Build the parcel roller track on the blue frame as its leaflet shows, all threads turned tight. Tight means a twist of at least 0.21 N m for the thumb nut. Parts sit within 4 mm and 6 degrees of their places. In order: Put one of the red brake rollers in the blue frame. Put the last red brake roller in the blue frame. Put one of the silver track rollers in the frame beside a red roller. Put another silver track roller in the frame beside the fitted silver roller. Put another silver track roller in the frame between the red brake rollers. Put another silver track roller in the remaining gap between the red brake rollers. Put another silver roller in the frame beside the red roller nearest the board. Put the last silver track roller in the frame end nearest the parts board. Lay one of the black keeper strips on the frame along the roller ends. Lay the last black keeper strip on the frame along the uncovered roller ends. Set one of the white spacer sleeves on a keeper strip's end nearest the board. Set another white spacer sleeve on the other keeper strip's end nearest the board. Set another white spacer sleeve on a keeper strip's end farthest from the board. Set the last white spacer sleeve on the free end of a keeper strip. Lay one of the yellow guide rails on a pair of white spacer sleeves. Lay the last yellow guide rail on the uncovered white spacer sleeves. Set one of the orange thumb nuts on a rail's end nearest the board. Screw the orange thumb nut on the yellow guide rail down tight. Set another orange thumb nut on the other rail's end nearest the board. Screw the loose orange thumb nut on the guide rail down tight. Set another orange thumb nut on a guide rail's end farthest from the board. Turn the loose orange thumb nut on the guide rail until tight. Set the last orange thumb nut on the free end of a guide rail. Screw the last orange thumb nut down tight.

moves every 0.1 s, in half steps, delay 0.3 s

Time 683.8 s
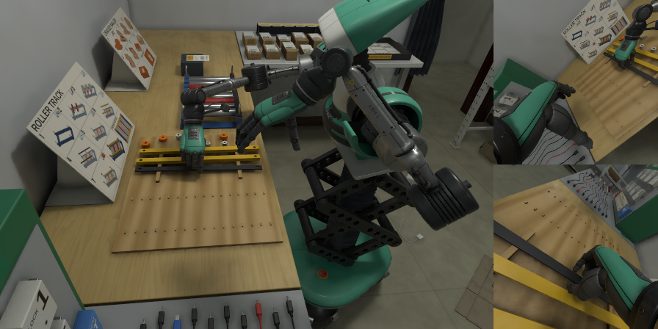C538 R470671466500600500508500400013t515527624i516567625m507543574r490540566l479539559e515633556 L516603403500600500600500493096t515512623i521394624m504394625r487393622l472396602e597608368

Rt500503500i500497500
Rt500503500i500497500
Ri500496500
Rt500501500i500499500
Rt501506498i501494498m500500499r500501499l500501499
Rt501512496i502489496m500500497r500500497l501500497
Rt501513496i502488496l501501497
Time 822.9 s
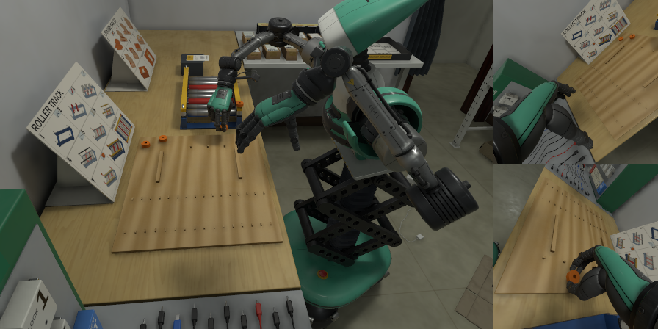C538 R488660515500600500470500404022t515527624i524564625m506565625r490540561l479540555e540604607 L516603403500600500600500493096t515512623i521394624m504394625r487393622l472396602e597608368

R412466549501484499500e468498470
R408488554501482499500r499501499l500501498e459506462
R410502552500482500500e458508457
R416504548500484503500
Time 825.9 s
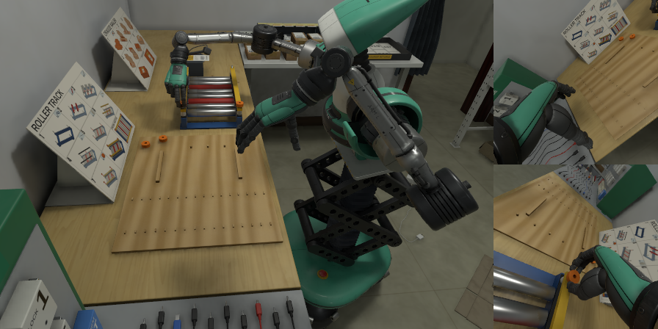C538 R448650536500600500497500400023t515527624i524564625m506566625r490543556l478541551e523607589 L516603403500600500600500493096t515512623i521394624m504394625r487393622l472396602e597608368

Rt500499500i500501500m500501500
Rt500499500i500501500m500501500
Rt500498500i500502500m500502500
Rt500498500i500502500m500502500
R500500500t500497500i500503500m500503500
Rt500498500m500502500
Rm500501500
Ri500501500r500499502l501498503
Rr500498506l500498505
Ri500501500r500498504l500499504
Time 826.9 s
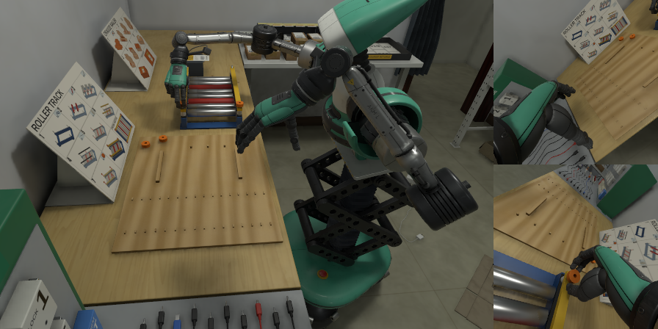C538 R448650536500600500497500400031t515524624i524568625m506570625r490543556l478541551e523607589 L516603403500600500600500493096t515512623i521394624m504394625r487393622l472396602e597608368

Rr500498506l500499502
Rr500499505l500500502
hold
R497498497l501500502
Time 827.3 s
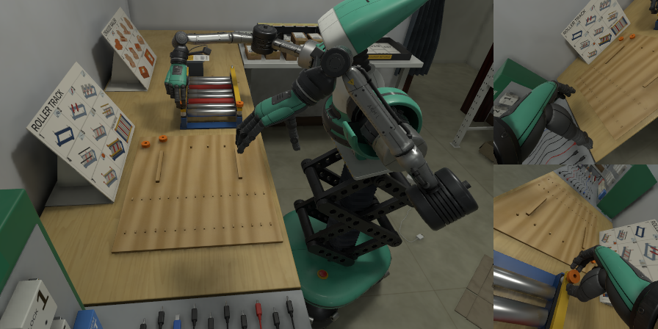C538 R448650536500600500497500400031t515523624i524569625m506570625r490541561l478540555e523607589 L516603403500600500600500493096t515512623i521394624m504394625r487393622l472396602e597608368

R484498488r500500501l501500502
R474498478r500500501e482494461
R494500489t500501500l500500502
R523498499
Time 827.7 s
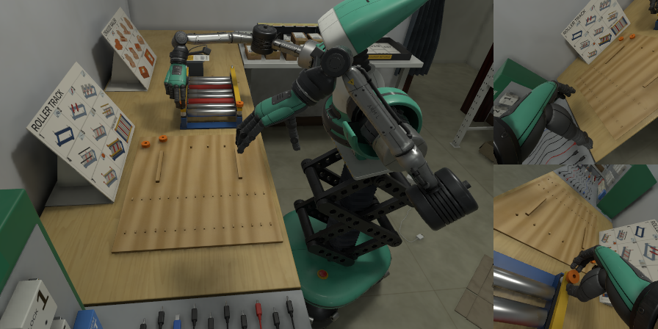C538 R447650536500600500497500400031t515523624i524569625m506570625r490540565l479539557e523607588 L516603403500600500600500493096t515512623i521394624m504394625r487393622l472396602e597608368

R538498498t501505500
R538496483t504505500
R526496467t505507499
R509498456t505509499
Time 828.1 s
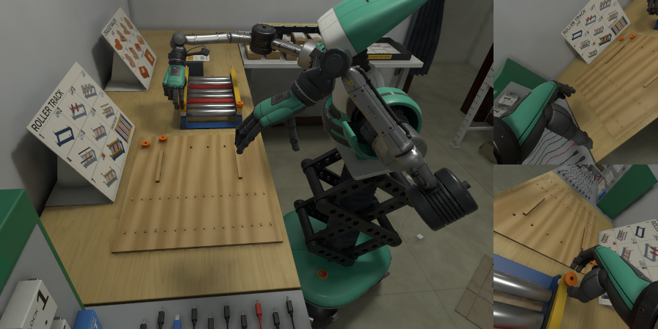C538 R448650534500600500497500400035t511520625i524569625m506570625r490540566l479539559e522606586 L516603403500600500600500493096t515512623i521394624m504394625r487393622l472396602e597608368

R486500457t502510498
R468500467t499509499
R460500495
R464502521t498499500
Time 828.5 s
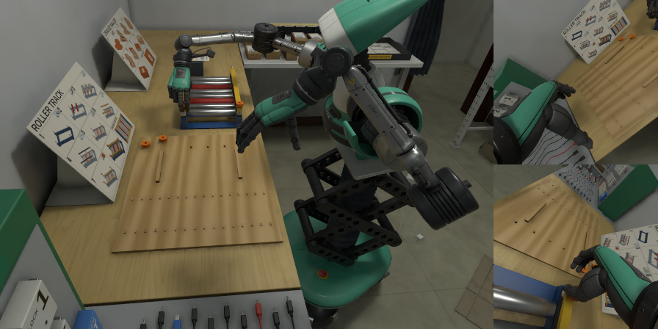C538 R452650528500600500497500400032t519523625i524569625m506570625r490540566l479539559e524606589 L516603403500600500600500493096t515512623i521394624m504394625r487393622l472396602e597608368

R480500539t498496500e497498492
R497500544t497491501
R518500539t499487502
R533502529t502485503
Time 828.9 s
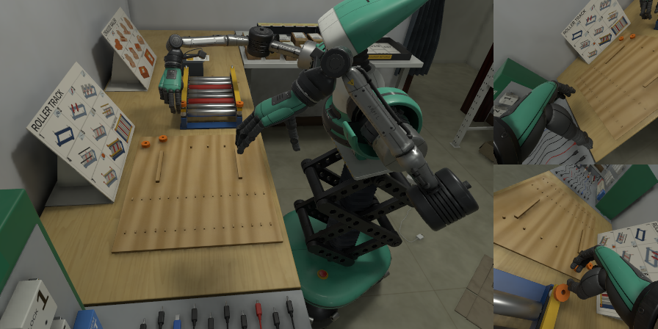C538 R444650527501600500497500400022t517533623i524569625m506570625r490540566l479539559e519607581 L516603403500600500600500493096t515512623i521394624m504394625r487393622l472396602e597608368

R543502510t507486503
R541498486t510493502
R526496467t507499501
R506498459t504502500
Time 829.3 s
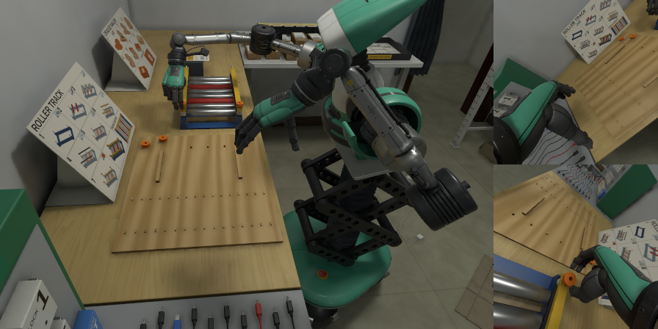C538 R447650534500600500497500400034t509520624i524569625m506570625r490540566l479539559e522606586 L516603403500600500600500493096t515512623i521394624m504394625r487393622l472396602e597608368

R485502461t500506499
R469502471t497508499e478496457
R462500497t493508499
R461502524t491504499
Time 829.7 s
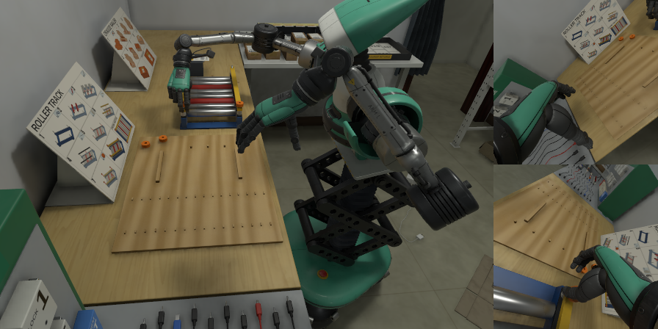C538 R452650528500600500497500400038t519517625i524569625m506570625r490540566l479539559e524606589 L516603403500600500600500493096t515512623i521394624m504394625r487393622l472396602e597608368

R476504540t492500500
R494504547t494495500
R517502543t497492501
R533502529t500490502
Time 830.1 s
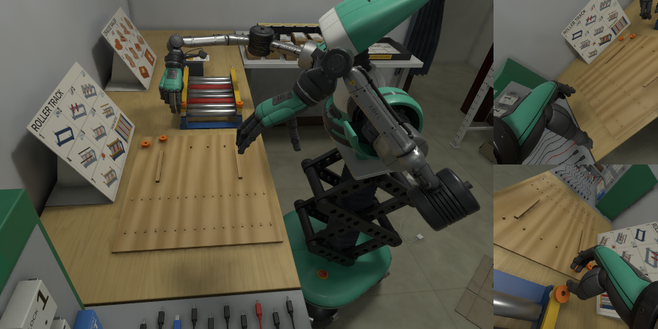C538 R444650527500600500497500400024t516531623i524569625m506570625r490540566l479539559e519606581 L516603403500600500600500493096t515512623i521394624m504394625r487393622l472396602e597608368

R540500507t505491502
R538500486500500500500t509495502e518494531
R527498468t510500501e506492511
R510500457t509505500e498494493
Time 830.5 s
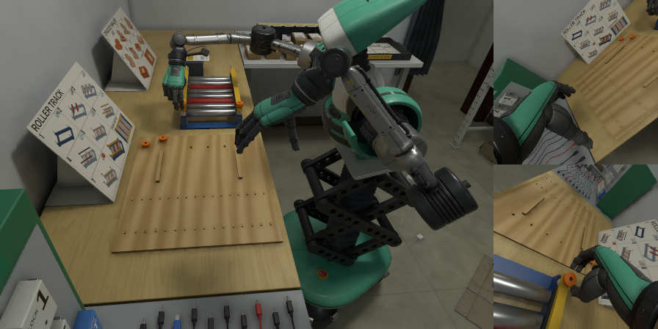C538 R448650534500600500497500400032t506522624i524569625m506570625r490540566l479539559e522606586 L516603403500600500600500493096t515512623i521394624m504394625r487393622l472396602e597608368

R487500458t506509499
R469500468t501511499
R460502495t497510499
R460504522t494506499
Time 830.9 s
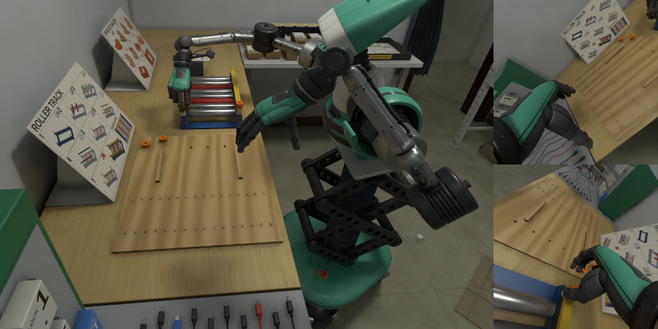C538 R452650528500600500496500400040t519515625i524569625m506570625r490540566l479539559e524605589 L516603403500600500600500493096t515512623i521394624m504394625r487393622l472396602e597608368

R476504540t492501500
R497504547t492496501
R518502542t494491502
R533502532t499486503
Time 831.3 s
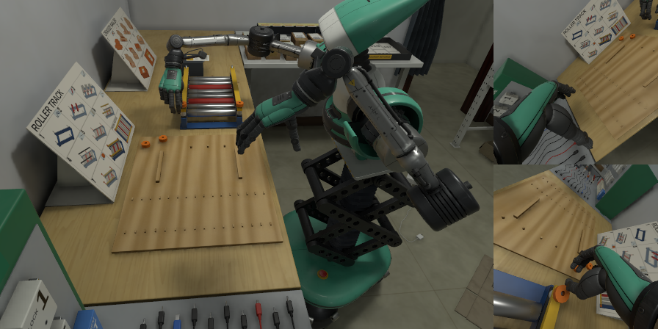C538 R444650527500600500497500400023t520532623i524569625m506570625r490540566l479539559e519606581 L516603402500600500600500493096t515512623i521394624m504394625r487393622l472396602e597608368

R541502512t505484503e527490545
R542500490t511488503e519490532
R529498469t514496501
R510500457t511503500
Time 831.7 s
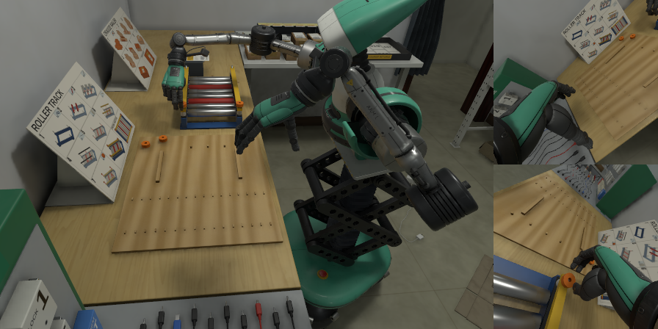C538 R447651534500600500496500400029t503526623i524569625m506570625r490540566l479539559e522607586 L516603403500600500600500493096t515512623i521394624m504394625r487393622l472396602e597608368

R487500458t508507500
R469502468t503510500
R462502494t498510499
R461502521t493507499
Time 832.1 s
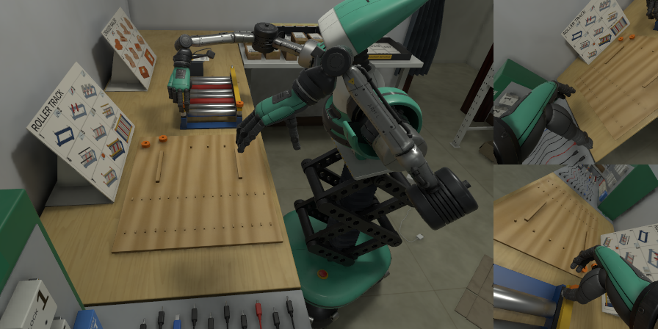C538 R452651528500600500496500400041t519513625i524569625m506570625r490540566l479539559e524605589 L516603403500600500600500493096t515512623i521394624m504394625r487393622l472396602e597609368

R476502540t490502500
R496504548t491496501
R516504550t492490502
R530504544t497484503e525494546
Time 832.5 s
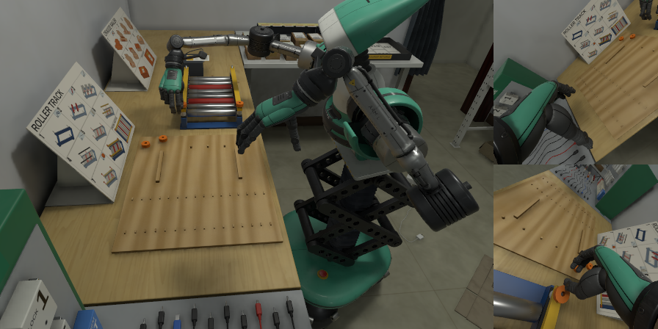C538 R444650527500600500496500400023t522532623i524569625m506570625r490540566l479539559e519606581 L517603402500600500600500493096t515512623i521394624m504394625r487393622l472396602e597608368

R526504533t502479504
Rt508480504
Rt508492502
Rt504502500
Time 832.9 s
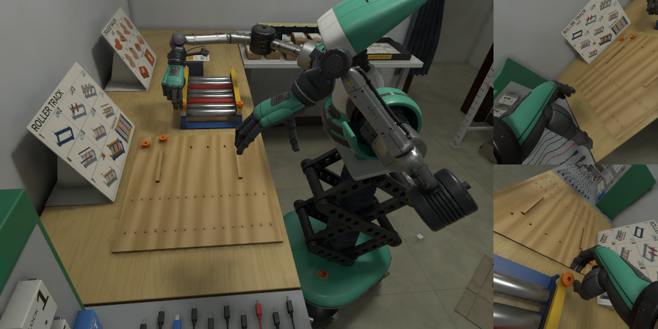C538 R447650535499600500497500400025t505530622i524569625m506570625r490540566l479539559e522606586 L516603403500600500600500493096t515512623i521394624m504394625r487393622l472396602e597608368

Rt502506500
hold
R500498500
R501500493
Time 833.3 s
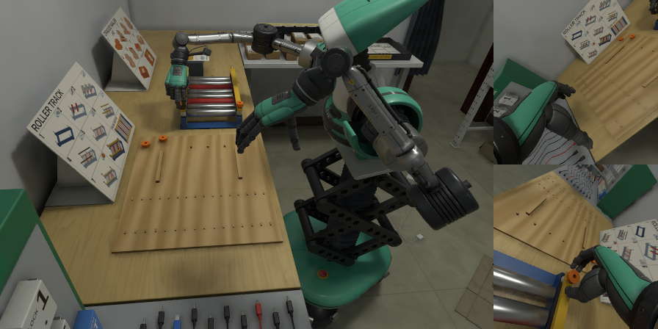C538 R448651536500600500496500400036t515519625i524569625m506570625r490540566l479539559e523606589 L516603403500600500600500493096t515512623i521394624m504394625r487393622l472396602e597608368

R502500486
R514500480
R526498475
R523498467t502506499
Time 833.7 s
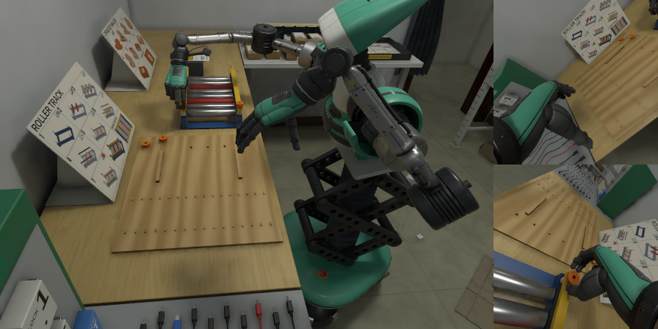C538 R448651535500600500496500400032t515523625i524569625m506570625r490540566l479539559e523606588 L516603403500600500600500493096t515512623i521394624m504394625r487393622l472396602e597608368

R507500457t502509499
R486500457t501511498
R466500466t498511498
R459502494t496507498
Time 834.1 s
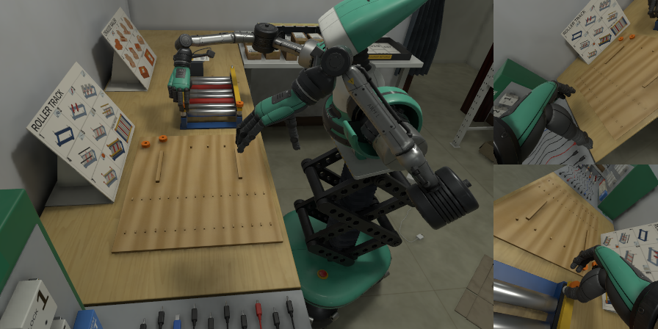C538 R452651530500600500496500400038t516517625i524569625m506570625r490540566l479539559e524606590 L516603403500600500600500493096t515512623i521394624m504394625r487393622l472396602e597608368

R464504521t498500500
R480500539t499497501
R501498542t499494501e505494515
R520500543t500491502
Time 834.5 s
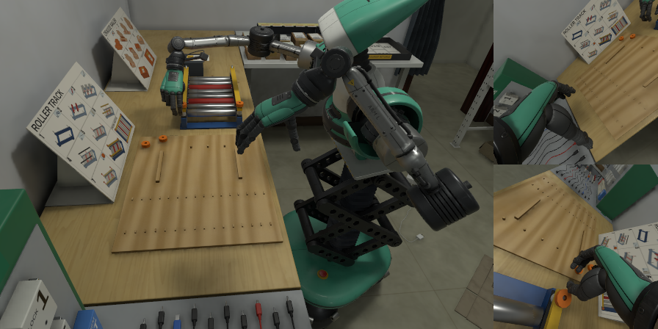C538 R445651526500600500496500400026t516529623i524569625m506570625r490540566l479539559e520607582 L516603403500600500600500493096t515512623i521394624m504394625r487393622l472396602e597608368

R529500539t503489502
R526500525t508490502
R514498508t508495501
Rt502501500
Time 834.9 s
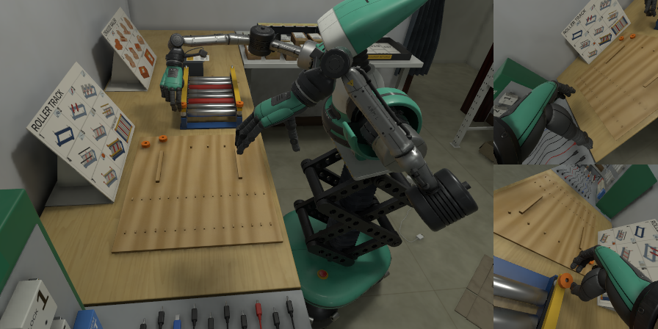C538 R445651534500600500497500400029t508526623i524569625m506570625r490540566l479539559e521606584 L516603403500600500600500493096t515512623i521394624m504394625r487393622l472396602e597609368

Rt499503500
Rt499504500
hold
R501498501t500504500i500498500m500497500
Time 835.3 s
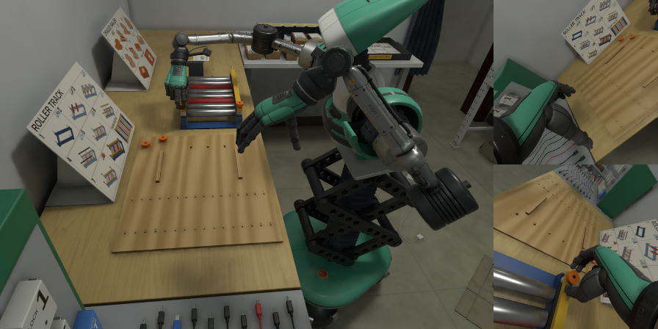C538 R448651536500600500496500400035t516520625i524569625m506570625r490540566l479539559e523606588 L516603403500600500600500493096t515512623i521394624m504394625r487393622l472396602e597608368

R501498501500502500500t499506500i500492500m500495500
R501500501500504500500t499506500i500495500m500495500
R500500500500504500500t500501499i499495500m500495500
R500500500500504500500t500500499i499500500m500495500
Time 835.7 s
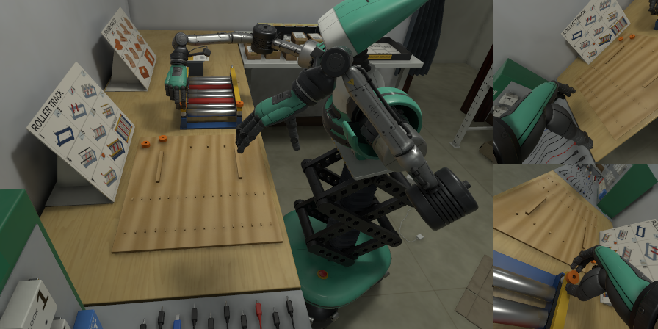C538 R448651536500600500496500400029t515524625i524569625m506568625r490540566l479539559e523606588 L516603403500600500600500493096t515512623i521394624m504394625r487393622l472396602e597608368

R500500500500506500500t501511498i499495499m500497499
R500500503500508500500t503529491i498488496m500490495r500500497l500500498
R500498503500518500500t505542482i497481493m499484491l501500497
R500498500500532500500t505539483r500500497
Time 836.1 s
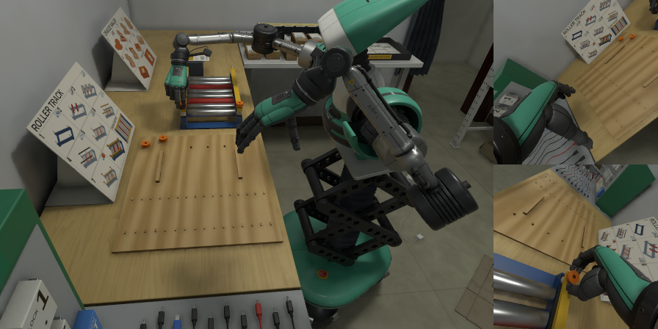C538 R448651536500600500493500400025t515525624i524564626m506564626r490540566l479539559e524606589 L516603403500600500600500493096t515512623i521394624m504394625r487393622l472396602e597608368

R500498500500550500500i497480493m499482492r500500497l501501497
R500496500500566500500i498480492m499483492r500500497
R500496500500572500500r500500497l500500498
R501496499500572500500t506536485i497481493r500500497l500500498
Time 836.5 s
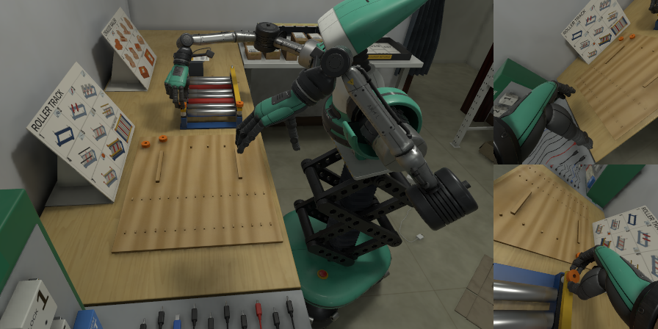C538 R448651536500600500475500403020t514529624i523564625m506563625r490540563l479539557e526606593 L516603403500600500600500493096t515512623i521394624m504394625r487393622l472396602e597608368

R500496497500572500500t507534486i496483494m500485493l500500498
R500496497497574500500r500501497l500501498
R501496496497574500500t508532487i497484494m501486494l500501498
R501496496500574500500t508531488
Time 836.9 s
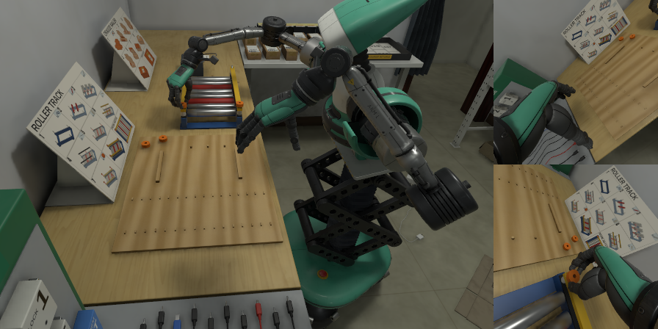C538 R448652536501600501429501429019t512529624i525563625m505563625r490540559l479540554e533602600 L516603403500600500600500493096t515512623i521394624m504394625r487393622l472396602e597608368

R501496496501574499500t509530489i497485495m500486494r499501499l500501499
R501496496500574497500t510529489
R503498497500574497500i497486495r500501499
R501498499501576499500t512528490m499486494r500501499
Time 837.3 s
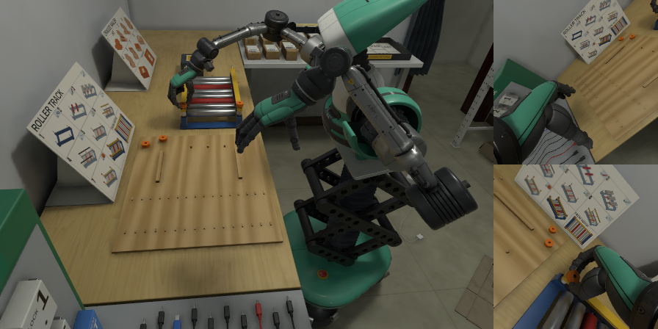C538 R448652536500600500403500476020t510529624i524563625m507564625r490541557l479541552e535597601 L516603403500600500600500493096t515512623i521394624m504394625r487393622l472396602e597608368

R501498499501576499500t513527490i498487495r500502499
R503498497500572497500t514527490
R503498497500556497500t514527490i497487495
R503498497501538499500
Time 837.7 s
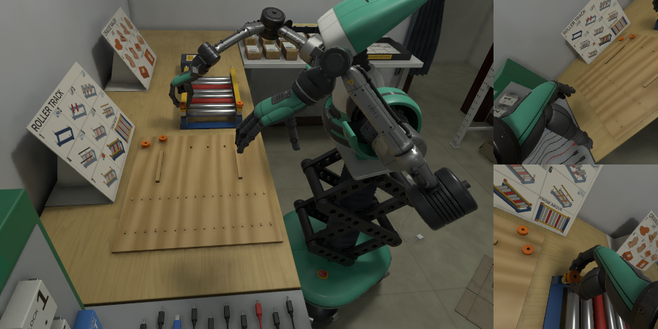C538 R448651536499600500405500530020t509529624i524563625m507565625r490542556l478542551e530593594 L516603403500600500600500493096t515512623i521394624m504394625r487393622l472396602e597608368

R503498497501528499500t515529489i496486495m498484493
R503500500500526497500
R503500500500526497500t516530488m499482492
R504500501500528497500t509530488i498485494m500481491
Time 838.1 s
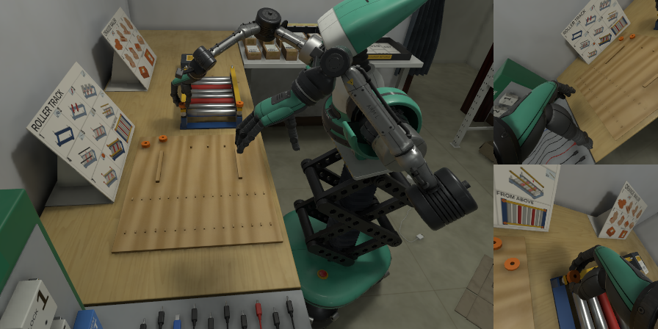C538 R448651536499600500421499562020t509529624i524563625m507566626r490543556l478542551e525592585 L516603403500600500600500493096t515512623i521394624m504394625r487393622l472396602e597608368

R507500501500528497500t508531487i498484494m499480491
R506500500500526497500
R503500500500526497500
R504500501500528497500i496486494
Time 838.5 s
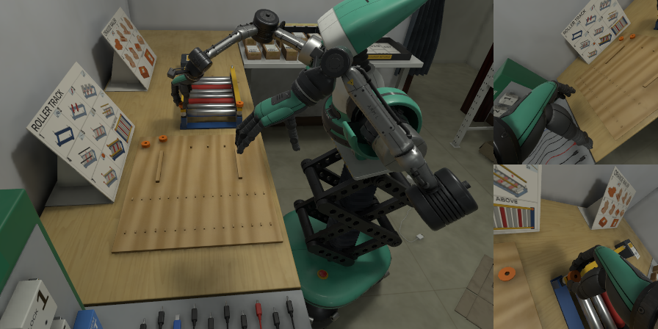C538 R447651536499600500434500575019t516530624i524561625m507566625r490543556l478542551e523592581 L516603403500600500600500493096t515512623i521394624m504394625r487393622l472396602e597608368

R503498500500494500500
hold
hold
hold
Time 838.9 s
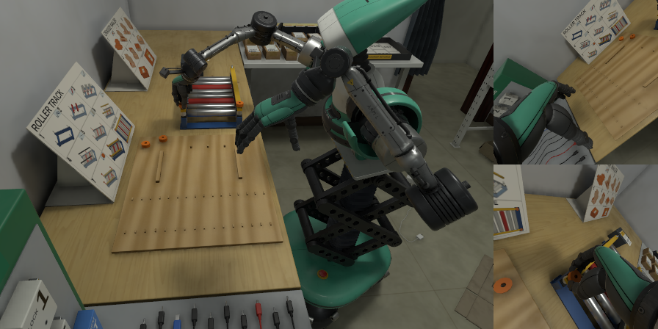C538 R447651536499600500446500584018t514530624i524561625m505566626r490543556l478542551e520593576 L516603403500600500600500493096t515512623i521394624m504394625r487393622l472396602e597608368

hold
Rt505521493i499490497m501487495
Rt501505499i500498499m500497499
Rt500499500i500501500m500501500
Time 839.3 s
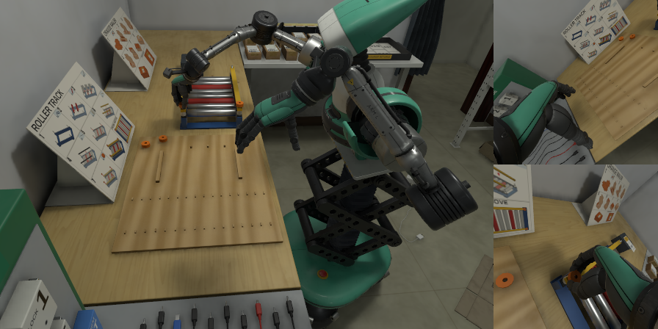C538 R447651536499600500439499580018t516530624i523561625m504566625r490543556l478542551e521593578 L516603403500600500600500493096t515512623i521394624m504394625r487393622l472396602e597608368

Rt500499500i499501500m499501500
Rt501498500i499502500m499501500
Rt501498500i500502500m500502500
Rt500493500i500507500m500506500r500499502l500499501
Rt500492500i500510500m502508499r500500504l500499504
Rt500494500i500508500m502505499r500499505l500499503
Ri500503500m502500500r500497505l501499505
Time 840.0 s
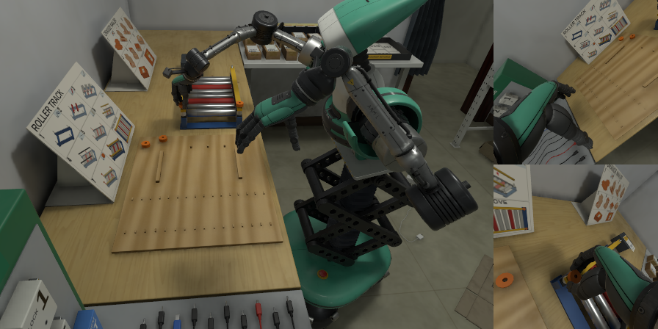C538 R447651536499600500440500580025t516527624i523565625m504569626r490543556l478542551e521593578 L516603403500600500600500493096t515512623i521394624m504394625r487393622l472396602e597608368

Rm501498500r500497504l500500503
Rr500499504l500500503
R501498501r500500502l500500502
Rr500500502
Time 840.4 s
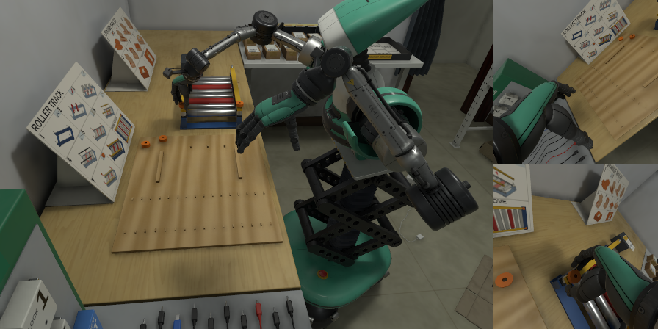C538 R447651536499600500440500580039t515520624i523574625m506575625r490542561l478540555e521593578 L516603403500600500600500493096t515512623i521394624m504394625r487393622l472396602e597608368

R500496500r500500502
R500496500l501499501
R500490500
R500476500
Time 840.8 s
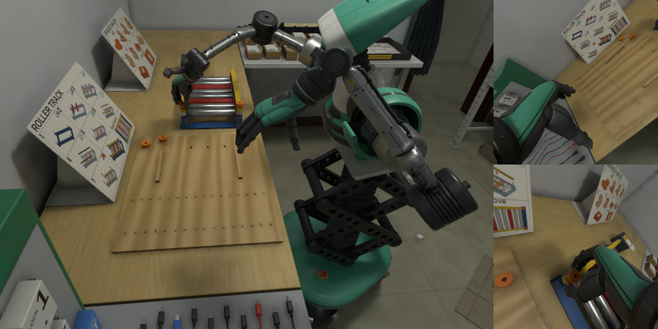C538 R447651536499600500440500580039t515520624i523573625m506574625r490540565l478540558e521593578 L516603403500600500600500493096t515512623i521394624m504394625r487393622l472396602e597608368

R500460500
R500448500e508476497
R500444500
R500450500
